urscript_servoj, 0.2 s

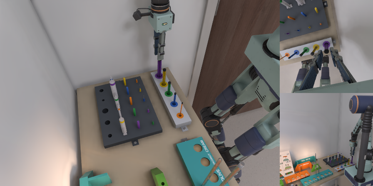R joints 36 27 15 116 -11 38 -24, 430 -167 140, 1 0 -100, 19 -98 0, 28. Torso joints 392. Base. Camera 538 466 608, -1 -67 -75, -99 9 -6
servoj([0.6206, 0.4726, 0.2679, 2.0199, -0.1970, 0.6669, -0.4123])
rq_move(203)
set_torso([0.392])
set_base([0.000, 0.000, 0.0000])

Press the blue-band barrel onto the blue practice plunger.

servoj([0.5780, 0.5093, 0.2690, 1.9201, -0.1954, 0.7342, -0.3825])
